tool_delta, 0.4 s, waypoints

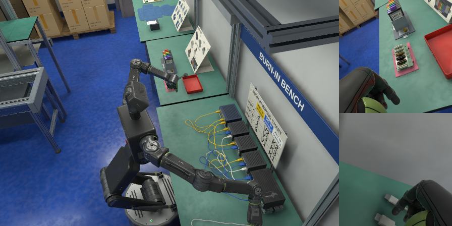R 362 1474 581, 10 99 -2, -14 -1 -99, 16, tips 15 25 124, 15 69 125, 7 43 74, -10 40 66, -22 39 59. L -60 1327 1597, 15 99 7, 37 0 -93, 9, tips 15 -30 124, 15 -64 125, 6 -43 74, -10 -41 66, -21 -39 60. Base. Camera 1498, -6 70 71, 100 8 0

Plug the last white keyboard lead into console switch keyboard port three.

R499503509500500500499t500500500i500500500m500500500r500501499l500500500 L500500500500500500499t500500500i500500500m500500500l500500500 B500500500
